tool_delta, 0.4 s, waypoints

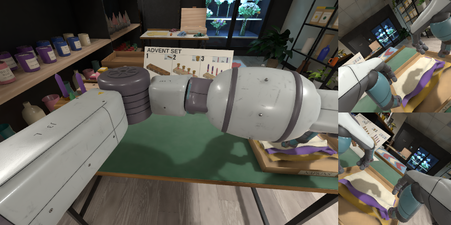R 564 347 343, 1 97 23, -11 -23 97, 42, tips 21 27 153, 30 89 154, 5 89 155. L 377 351 347, 1 98 22, -24 21 -95, 45, tips 21 -25 153, 30 -90 155, 6 -91 154. Base. Head 4 37. Camera 448, 0 60 80, 100 0 0

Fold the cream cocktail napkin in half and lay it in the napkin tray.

R502509477511502500507t500497500i500503500m500503500 L493490475489503500508t500504500i500495500m500496500 B500500500 E500500
